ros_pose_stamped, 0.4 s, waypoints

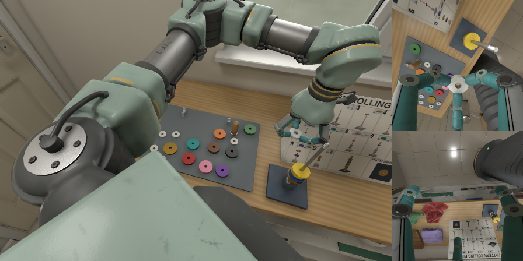R 385 -401 465, 0 0 -100, 0 100 0, 142, tips 0 -82 147, 71 41 147, -71 41 147. L 475 104 277, 0 0 -100, -2 -100 0, 27, tips 0 23 132, 19 -11 132, -18 -10 131. Base. Head 48 52. Camera 75 55 694, 40 45 -79, 74 -67 0
right_pose: {position: {x: 0.3852, y: -0.4008, z: 0.4646}, orientation: {x: -0.001, y: -1.000, z: -0.001, w: 0.000}}
right_gripper: {position: 0.1421}
right_thumb: {thumb_x: 0.0000, thumb_y: -0.0818, thumb_z: 0.1467}
right_index: {index_x: 0.0707, index_y: 0.0408, index_z: 0.1467}
right_middle: {middle_x: -0.0707, middle_y: 0.0408, middle_z: 0.1467}
left_pose: {position: {x: 0.4755, y: 0.1040, z: 0.2768}, orientation: {x: 1.000, y: -0.011, z: 0.000, w: 0.002}}
left_gripper: {position: 0.0274}
left_thumb: {thumb_x: 0.0000, thumb_y: 0.0228, thumb_z: 0.1318}
left_index: {index_x: 0.0186, index_y: -0.0107, index_z: 0.1319}
left_middle: {middle_x: -0.0181, middle_y: -0.0103, middle_z: 0.1315}
base: {forward: 0.0000, left: 0.0000, turn_left: 0.000}
head: {pan: 0.839, tilt: 0.916}

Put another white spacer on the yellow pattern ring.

right_pose: {position: {x: 0.3854, y: -0.4016, z: 0.4642}, orientation: {x: -0.001, y: -1.000, z: -0.001, w: 0.000}}
left_pose: {position: {x: 0.4907, y: 0.0355, z: 0.3082}, orientation: {x: 0.999, y: -0.033, z: -0.004, w: -0.001}}
left_gripper: {position: 0.0128}
left_thumb: {thumb_x: 0.0000, thumb_y: 0.0186, thumb_z: 0.1289}
left_index: {index_x: 0.0123, index_y: -0.0073, index_z: 0.1279}
left_middle: {middle_x: -0.0128, middle_y: -0.0068, middle_z: 0.1285}
base: {forward: 0.0000, left: -0.0002, turn_left: 0.000}
